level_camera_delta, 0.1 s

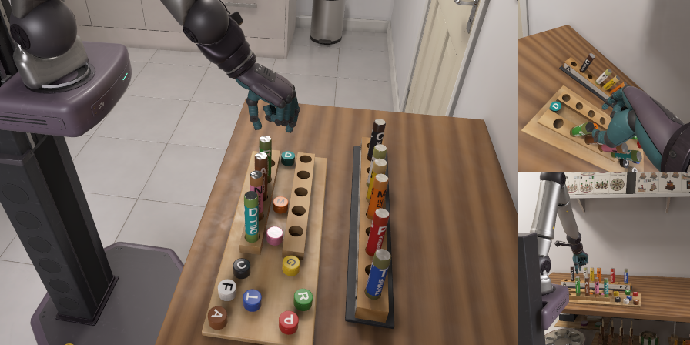R 26 505 726, 0 100 0, 99 -1 -16, 29, tips 15 17 124, 15 77 126, 6 43 74, -10 41 66, -22 40 59. Base. Camera 685, 0 65 76, 100 1 0

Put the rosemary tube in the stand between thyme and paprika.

R485514504500500501501t500500500i500501500m500500500r500500500l500500500 B500500500
